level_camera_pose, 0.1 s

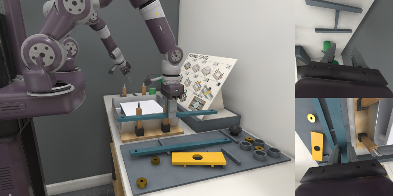R 87 275 681, 1 100 0, -28 0 96, 23. L -126 260 1309, 34 82 47, -40 -33 85, 50. Base. Camera 406, 0 30 96, 100 1 0
R522569420501600500472500596023 L468565577534582547460467585050 B500500500

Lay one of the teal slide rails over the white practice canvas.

R518559422500600500465500594000
